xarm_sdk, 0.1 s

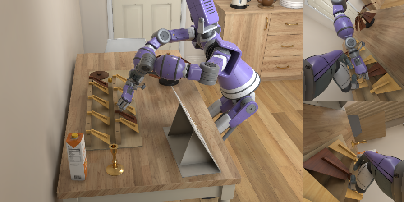R 640 232 102, 62 7 -78, -1 100 8, 8, tips 18 30 106, 18 64 108, 6 44 74, -10 40 66. L 561 300 272, 39 0 -92, 0 100 0, 10, tips 18 -29 107, 18 -65 108, 7 -44 74, -10 -40 66. Base. Camera 663 1945 1147, -10 -86 -50, -99 12 1
right.set_servo_cartesian([640.2, 231.9, 102.5, 174.1, 38.4, 177.1])
right.set_gripper_position(75)
right.move_thumb(17.9, 30.2, 106.0)
right.move_index(18.1, 63.6, 108.2)
right.move_middle(6.1, 43.7, 74.0)
right.move_ring(-10.3, 40.4, 65.6)
left.set_servo_cartesian([561.0, 300.4, 272.2, -179.8, 22.9, -179.8])
left.set_gripper_position(87)
left.move_thumb(17.5, -29.3, 106.6)
left.move_index(17.5, -64.6, 107.6)
left.move_middle(6.6, -43.6, 74.0)
left.move_ring(-10.3, -40.0, 65.9)
base.move(0.0, 0.0, 0.0)

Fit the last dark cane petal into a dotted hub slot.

right.set_servo_cartesian([649.6, 232.5, 91.4, 174.3, 38.1, 177.1])
right.set_gripper_position(72)
right.move_thumb(17.4, 30.3, 106.0)
right.move_middle(6.0, 43.8, 74.2)
right.move_ring(-10.4, 40.1, 65.5)
left.set_servo_cartesian([561.3, 300.6, 271.9, -179.8, 22.8, -179.8])
left.set_gripper_position(89)
left.move_thumb(17.5, -28.8, 106.9)
left.move_index(17.1, -64.4, 107.5)
left.move_middle(6.6, -43.7, 74.2)
left.move_ring(-10.3, -40.0, 65.7)
base.move(0.0, -0.2, 0.0)
